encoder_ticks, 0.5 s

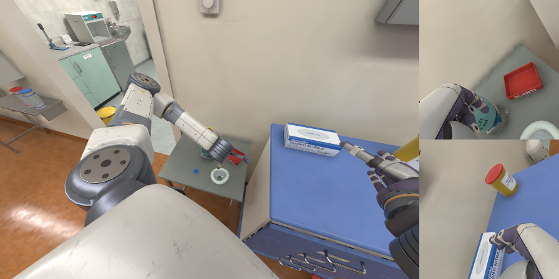R joints 96 43 -93 143 -156 86 11, 499 -47 1275, 64 75 -19, 68 -66 -33, 96, tips 15 -12 123, 21 106 124, 4 106 125, -13 107 122, -28 104 102. L joints 84 63 -119 132 30 -84 109, 417 301 964, -7 10 -99, -88 -47 1, 54, tips 15 1 125, 15 -92 126, 6 -44 75, -10 -40 66, -21 -39 60. Torso joints 820. Base. Head 46 48. Camera 105 57 1531, 46 49 -74, 72 -69 0
3142,2534,987,3669,269,3030,2174,96,15,-12,123,21,106,124,4,106,125,-13,107,122,-28,104,102,3006,2766,691,3547,2386,1089,3292,54,15,1,125,15,-92,126,6,-44,75,-10,-40,66,-21,-39,60,820,0,0,2048,2576,2590

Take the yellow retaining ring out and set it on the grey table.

3142,2535,986,3669,269,3029,2174,96,15,-12,123,21,106,124,4,106,125,-13,107,122,-28,104,102,3113,2942,700,3500,2424,1287,2859,33,15,-12,124,16,-79,125,6,-44,74,-10,-40,66,-21,-39,60,820,0,0,2048,2574,2589
